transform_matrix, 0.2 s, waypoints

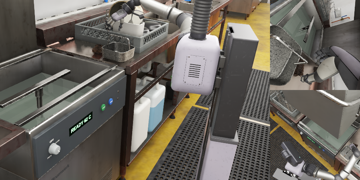R 489 -458 371, 31 -19 -93, 63 77 6, 63, tips 13 1 105, 18 77 106, 3 77 106, -11 77 102. Camera 92 1183 828, 14 -89 -44, -98 -19 7
matrix: -0.709 0.634 0.309 0.489 0.608 0.771 -0.186 -0.458 -0.356 0.056 -0.933 0.371; gripper: 0.063; thumb: 0.013 0.001 0.105; index: 0.018 0.077 0.106; middle: 0.003 0.077 0.106; ring: -0.011 0.077 0.102

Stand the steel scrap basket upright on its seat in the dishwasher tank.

matrix: -0.831 0.466 0.303 0.470 0.462 0.882 -0.091 -0.446 -0.310 0.065 -0.949 0.376; gripper: 0.064; middle: 0.003 0.078 0.106
